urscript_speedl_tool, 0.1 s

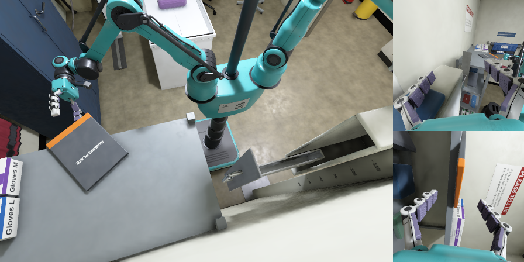R -454 614 299, 29 2 -96, -9 -100 -5, 99. L 558 375 284, -82 7 -56, -56 -26 79, 116. Camera 626, 3 92 39, 100 -3 0

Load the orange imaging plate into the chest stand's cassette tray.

speedl(in_tool([0.014, -0.020, -0.009, -0.02, 0.08, -0.14]), a=5) # right
rq_move(37) # right
speedl(in_tool([0.000, 0.001, 0.004, 0.00, 0.00, 0.00]), a=5) # left
rq_move(0) # left
